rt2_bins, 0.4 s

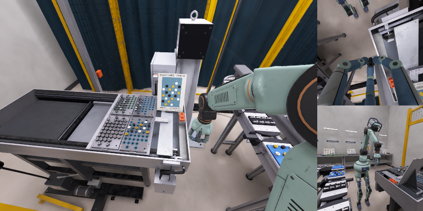R 400 13 88, 0 -1 -100, 82 57 -1, 13, tips 0 -13 146, 13 8 146, -13 8 146. Base. Camera 54 211 626, 75 1 -66, 2 -100 0

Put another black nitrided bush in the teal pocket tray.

0 145 203 122 128 129 160 255 128 128 128 128 128 128 128 128 128 128 128 128
